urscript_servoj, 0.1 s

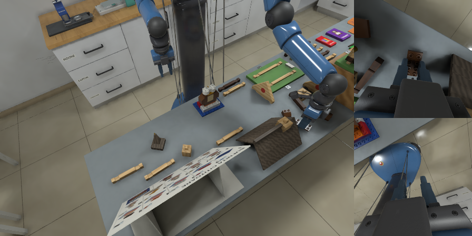R joints -2 -46 140 0 -94 2, 166 -212 152, 0 0 -100, 0 -100 0, 34. L joints 9 25 52 0 -77 22, 561 289 26, 0 0 -100, 51 -86 0, 25. Torso joints 747. Base. Camera 892 -285 750, -60 7 -80, 26 96 -11
servoj([-0.0365, -0.7989, 2.4355, 0.0001, -1.6352, 0.0366]) # right
rq_move(164) # right
servoj([0.1520, 0.4314, 0.9147, 0.0007, -1.3467, 0.3881]) # left
rq_move(188) # left
set_torso([0.747])
set_base([0.000, 0.000, 0.0000])

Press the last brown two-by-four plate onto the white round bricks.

servoj([-0.0338, -0.8009, 2.4362, 0.0004, -1.6332, 0.0340]) # right
servoj([0.1387, 0.3619, 1.1365, 0.0007, -1.4988, 0.4539]) # left
rq_move(255) # left
set_base([0.000, 0.000, -0.0001])
